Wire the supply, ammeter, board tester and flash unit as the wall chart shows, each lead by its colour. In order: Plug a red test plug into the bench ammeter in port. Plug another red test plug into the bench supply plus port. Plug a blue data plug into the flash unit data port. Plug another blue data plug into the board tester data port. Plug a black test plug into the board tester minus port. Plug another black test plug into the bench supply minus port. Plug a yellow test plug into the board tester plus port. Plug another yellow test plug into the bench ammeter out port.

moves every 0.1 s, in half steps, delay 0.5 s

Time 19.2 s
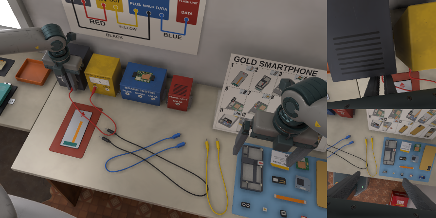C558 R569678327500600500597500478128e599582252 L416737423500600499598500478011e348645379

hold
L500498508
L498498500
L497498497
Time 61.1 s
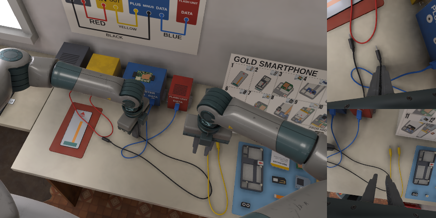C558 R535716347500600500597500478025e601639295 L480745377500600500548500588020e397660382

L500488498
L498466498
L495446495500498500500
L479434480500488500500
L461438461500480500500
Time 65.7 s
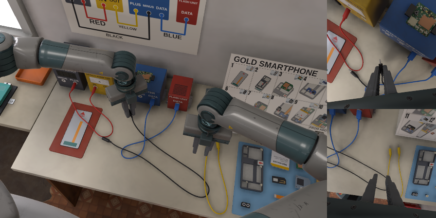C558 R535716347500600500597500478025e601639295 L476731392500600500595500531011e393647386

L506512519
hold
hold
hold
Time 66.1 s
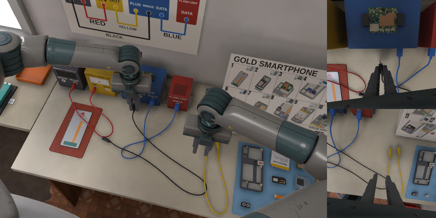C558 R535716347500600500597500478025e601639295 L479735400500600500599500485011e398648385

L498496500
L499496504
L500496508500502500500
L500498510
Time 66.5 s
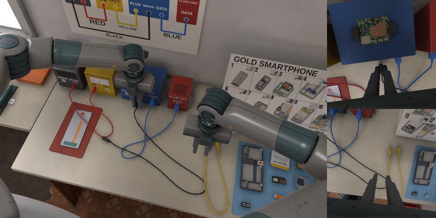C558 R535716347500600500597500478025e601639295 L481737404500600500598500478011e399649385

L501498512
L501498514
L501498514
L501498512
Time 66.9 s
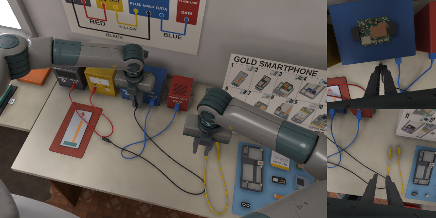C558 R535716347500600500597500478025e601639295 L481737404500600500598500478011e400649385

hold
L499498506
hold
hold
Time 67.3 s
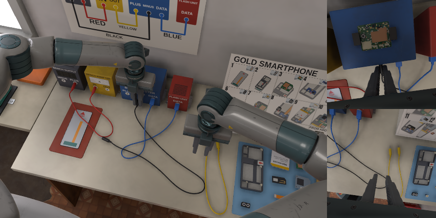C558 R535716347500600500597500478025e601639295 L481737407500600500597500477011e401649384

L500498508
L501498516
L503498522
L504498526
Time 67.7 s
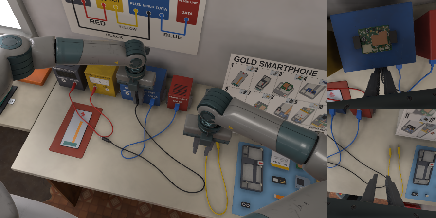C558 R535716347500600500597500478025e601639295 L481737408500600500597500477011e402649384

hold
hold
hold
L500498508
L498498500
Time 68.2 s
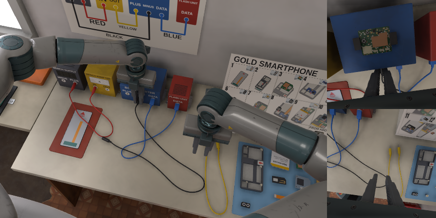C558 R535716347500600500597500478025e601639295 L482737409500600498597500477011e403650384

L497498495
L496498491
hold
hold
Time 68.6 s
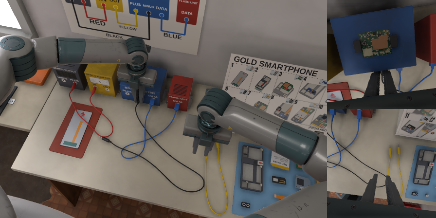C558 R535716347500600500597500478025e601639295 L482737409499600498597500477011e404650384

hold
L496496493498500500512
hold
hold
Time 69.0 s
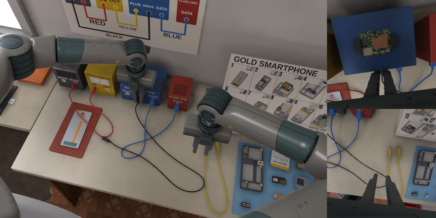C558 R535716347500600500597500478025e601639295 L482737409500600501597500477011e402649385

hold
L498500500
L498500502
L498492500
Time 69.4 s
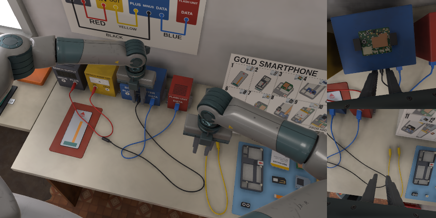C558 R535716347500600500597500478025e601639295 L482737408500600500597500477023e402649384

L497480497
L492468483500494500500
L486460462500486500500
L476464444500466500500
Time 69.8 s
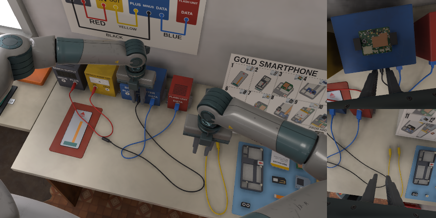C558 R535716347500600500597500478025e601639295 L482737409500600500597500477023e402649384

L463478432500440500500
L452492429500418500500
L447500427498406500500
L447502427498402498500
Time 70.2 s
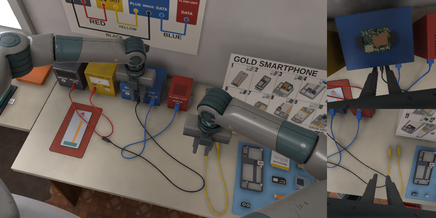C558 R535716347500600500597500478025e601639295 L480731405500600500599500483023e400647385

L447502427498400498500e451512498
L451502435498410500500
L460502447498428500500
L474500465498454500500
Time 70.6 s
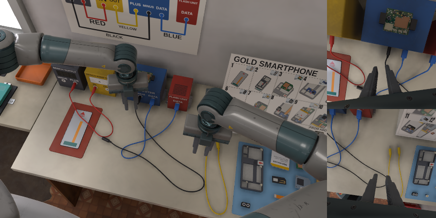C558 R535716347500600500597500478025e601639295 L472730392500600501594500534023e390646386

L486500483498476500500
hold
hold
hold
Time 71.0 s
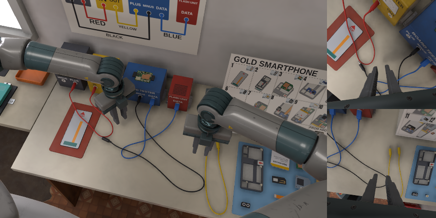C558 R535716347500600500597500478025e601639294 L464731381500600500564499577023e381648386

hold
L490510484500494500500
L483524469502488500500
L474542448502480500500
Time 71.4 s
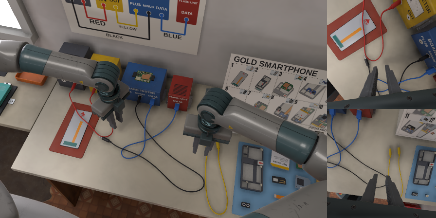C558 R535716347500600500597500478025e601639294 L463731380500600500559500581023e379649386

L471550441500474500500
L475554450500478500500
L483548469500486500500
L489540486
L489528498
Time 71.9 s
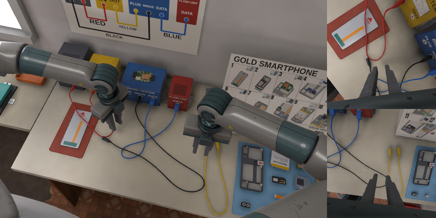C558 R535716347500600500597500478025e601639295 L461734377500600500555500583023e378652385

L483516506
L477506509
L477500507
L483500506
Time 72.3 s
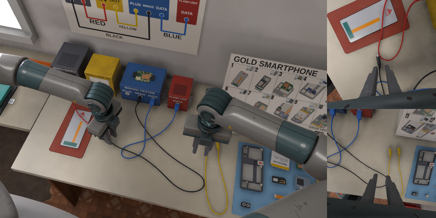C558 R535716347500600500597500478025e601639294 L458743369500600500545500589023e375659383

hold
hold
hold
L494498499
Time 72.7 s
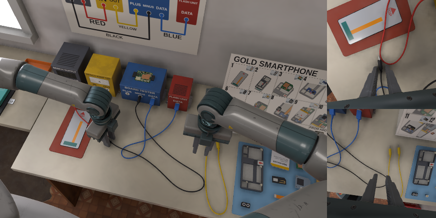C558 R535716347500600500597500478025e601639294 L455746370500600500544500590023e372660382

L492498500
hold
hold
hold
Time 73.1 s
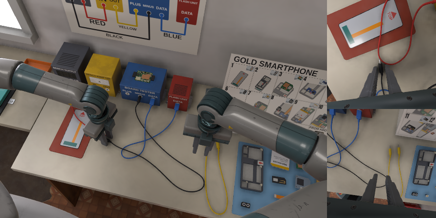C558 R535716347500600500597500478025e601639294 L454746371500600500545500590023e371660382

L500500498500498502477
hold
L498498498500500500500
hold
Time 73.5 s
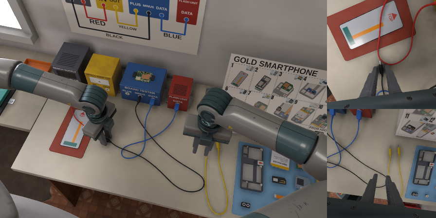C558 R535716347500600500597500478025e601639294 L453746371500600500544500590023e371660382

hold
L496490501
L489478506500502500500
L474458520500510500500
L458442534500520500500
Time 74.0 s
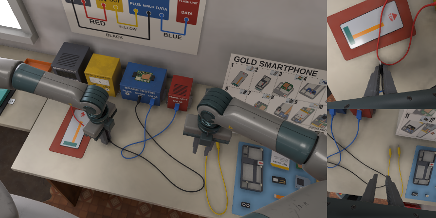C558 R535716347500600500597500478025e601639295 L453746371499600500544500590011e371660382

L439434550500534500500
L425432561500546500500
L413436572500558500500
L404446578500568500500
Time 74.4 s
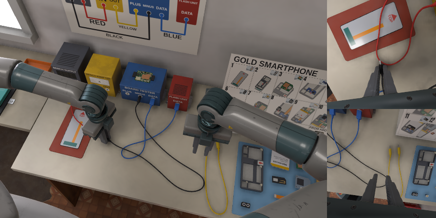C558 R535716347500600500597500478025e601639294 L452744372500600500545500589011e369658382

L397464584500574500500e417450477
L394482586500576502500
L394498588500578502500
L396510586500578502500
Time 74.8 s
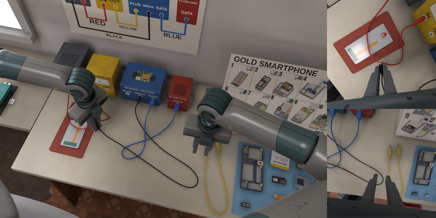C558 R535716347500600500597500478025e601639294 L441733381500600500564500577011e355646382

L401522583500574500500
L415530580502566500500
L440536572502554500500
L466534563502540502500
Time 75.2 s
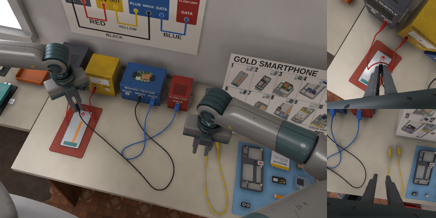C558 R535716347500600500597500478025e601639294 L423727397500600500592500540011e340639377

L483528547502528502500
L493520532502518502500
L498510517
hold
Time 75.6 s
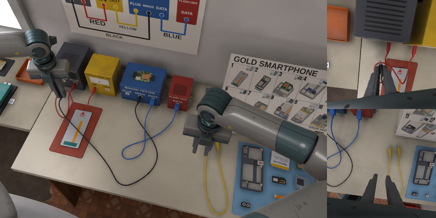C558 R535716347500600500597500478025e601639294 L404732414501600499600499492011e333640373

hold
L500498498
hold
hold
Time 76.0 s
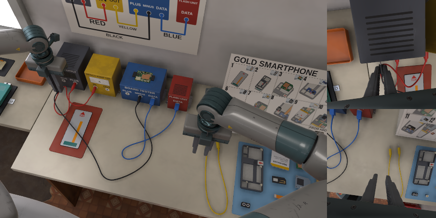C558 R535716347500600500597500478025e601639294 L402736421500600500598500479011e336642375

hold
hold
L502498500
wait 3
L500498500
L500498502500502500500
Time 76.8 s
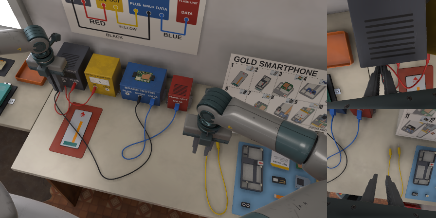C558 R535716347500600500597500478025e601639294 L402737422500600500598500479011e336643375

L502498508
L502498510
L503498514
L503498516
L503498514
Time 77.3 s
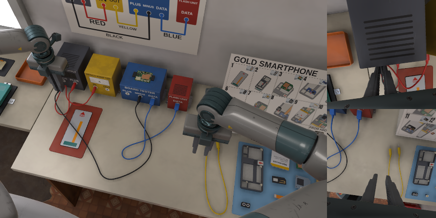C558 R535716347500600500597500478025e601639294 L403737422500600500598500478011e337643375

L503498514
L503498514
hold
hold
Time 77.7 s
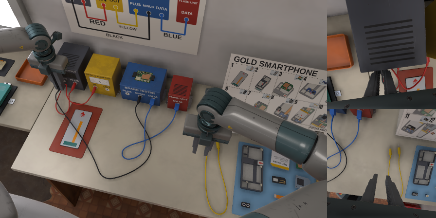C558 R535716347500600500597500478025e601639294 L403737424500600500597500478011e339643376

hold
hold
L502498508
L503498516
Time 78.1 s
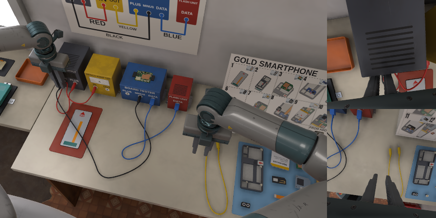C558 R535716347500600500597500478025e601639295 L404737426499600500597500478011e340643376

L505498522
L505500525
hold
hold
hold
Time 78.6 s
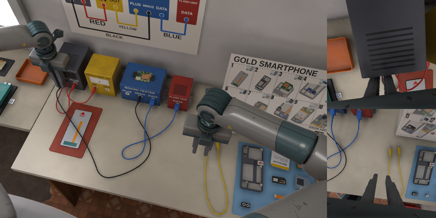C558 R535716347500600500597500478025e601639295 L404737426499600499597500478011e341643377

L500498508
L500498500
L499498496
L498498492
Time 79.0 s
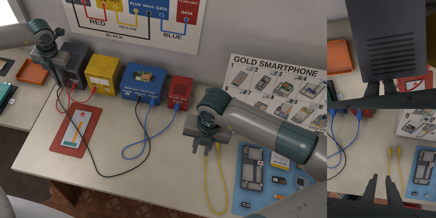C558 R535716347500600500598500478025e601639295 L404737428499600498597500478011e342643377

L498498492
Le500496500
hold
hold
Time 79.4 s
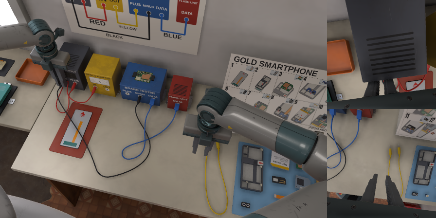C558 R535716347500600500597500478025e601639295 L404737428499600499597500478011e341643377

hold
R498512517500506500500 L498498492498500500512
R494528540500514500500 L499498494
R491552572500522500500
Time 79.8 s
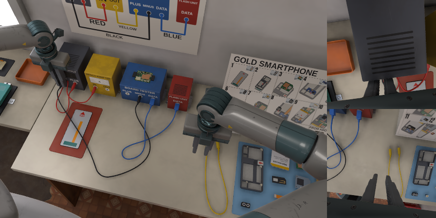C558 R535716347500600500597500478025e601639294 L404737428500600501597500478011e340642377

R491566592502528500500 L500496502
R491564590502528500500 L500486500
R493548571502522500500 L498472490
R496526538502514500500 L493452467
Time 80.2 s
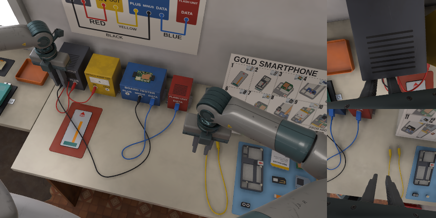C558 R534718350500600499597500474025e600640297 L404737427500600500597500478023e340642377

R497508515 L485438440
L479426414
L477422405
L481432412
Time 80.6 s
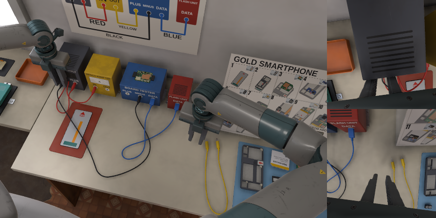C558 R533729366500600499591500459025e593647307 L404735427500600500597500478023e340641376

L486448434
L492470461e483482489
L496488480
hold
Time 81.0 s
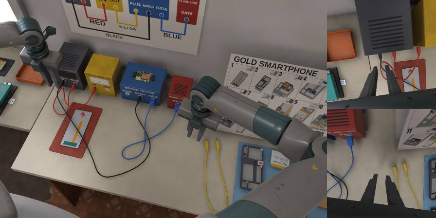C558 R533731368500600500590500456025e592648309 L400721412500600501597500478023e329635371

L499500496500500500500
hold
hold
R511506496500490500500
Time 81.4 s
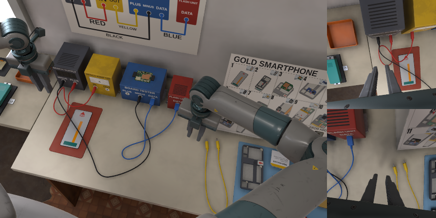C558 R533731368500600500590500456025e592648309 L399716406500600501597500478023e324631368

R523516493500476500500
R543530489500458500500
R555538488500446500500
R557544488500444500500
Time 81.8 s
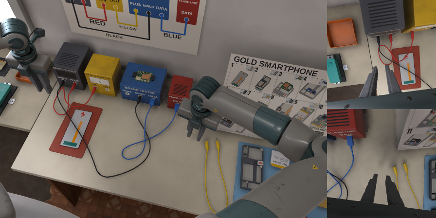C558 R533731368500600500590500456025e592648309 L399716405500600500597500478023e324631368

R549544489502452500500
R531542493502470500500
R513536495
R503528497500496500500
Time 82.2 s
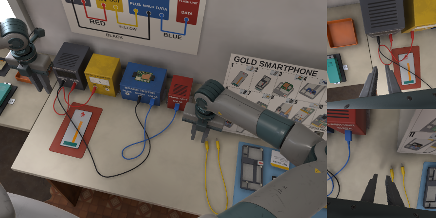C558 R539736367500600500597500478025e594648305 L399716405500600500597500478023e324631368

R500518498
R500510498
hold
hold
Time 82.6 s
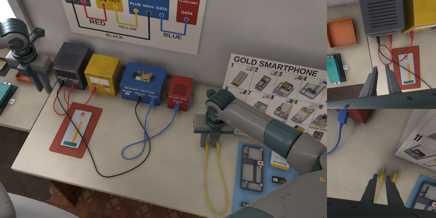C558 R546744365500600500600500500025e596651301 L399716405500600500597500478023e324631368

hold
R500498498500500500475
hold
hold
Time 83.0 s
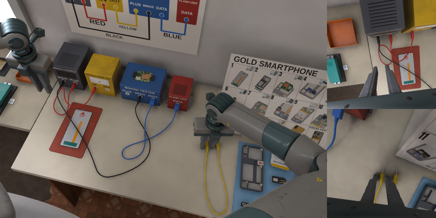C558 R546746365500600500600500500025e595652301 L399716405500600500597500478023e324631368

hold
R500496498
R496488501
R490476502
R475456509
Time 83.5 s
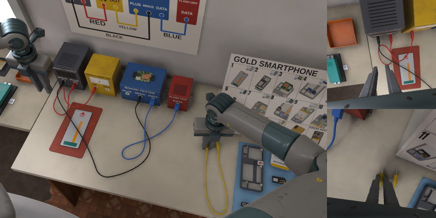C558 R546746365499600500600501500011e595652301 L399716405500600500597500478023e324631368

R460438515500502500500
R442426523 L500498498
R428424528500504498500
R409434534500506498500e457478575
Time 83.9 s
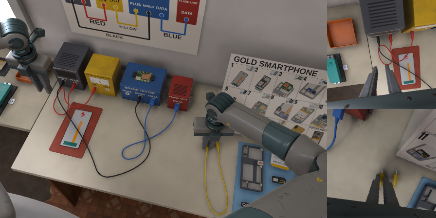C558 R546745366499600500600501500011e595651301 L399716405500600500597500478023e324631368

R394448541500508500500e441482588
R383462546500510500500
R378472549500510500500
R376482549500510500500
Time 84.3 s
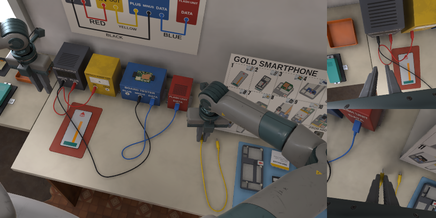C558 R536733370500600500600500499011e593647308 L399716405500600500597500478023e324631368

R376490549500510502500
R376498549502510502500
R376504549502510502500
R376516549502510502500
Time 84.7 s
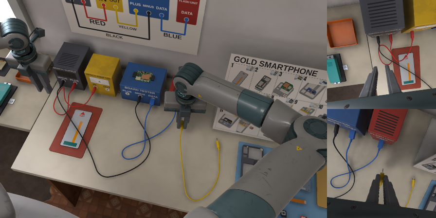C558 R516725378500600500600500493011e581645325 L399716405500600500597500478023e324631368

R380526549502508502500
R392534548502508500500
R408536549502508500500
R439536550502508500500
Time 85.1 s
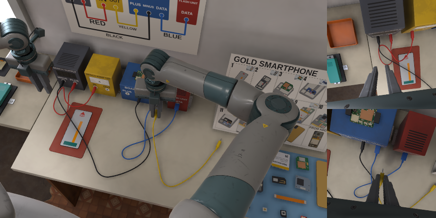C558 R493724388500600500599500487011e562647340 L399716405500600500597500478023e324631368

R467534548502506502500
R488528541
R497520531502502502500
R499510516
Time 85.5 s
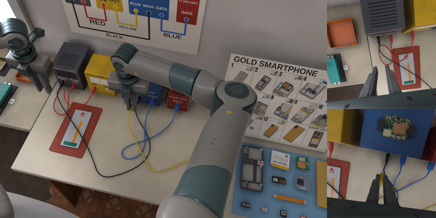C558 R472730397500600499598499481011e542652350 L398716405500600500597500478023e324631368

hold
R502498500
hold
hold
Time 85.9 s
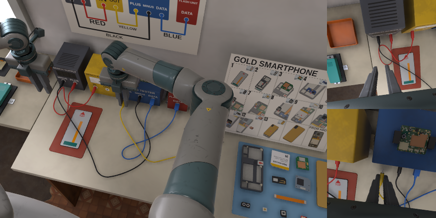C558 R468736406500600499598500478011e533655353 L399716405500600500597500478023e324631368

hold
hold
R503498497
hold
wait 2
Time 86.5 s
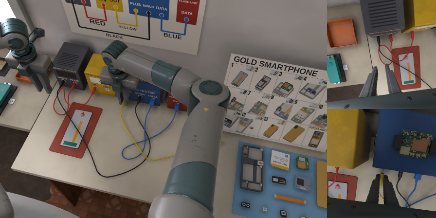C558 R468737407500600500598500478011e533655353 L398716405500600500597500478023e324631368

R502498502
R503498505
R502498508
R502498510
R505498513
R505498515
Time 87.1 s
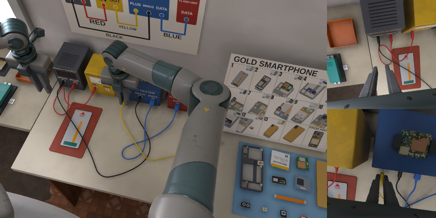C558 R468737407500600500598500478011e533655353 L398716405500600500597500478023e324631368

R505498513
R505496513
hold
hold
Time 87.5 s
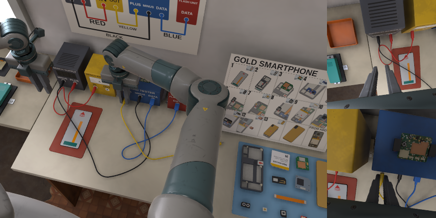C558 R468737409500600500598500478011e532655353 L398716405500600500597500478023e324631368

hold
R504498509
R506498517
R507498523
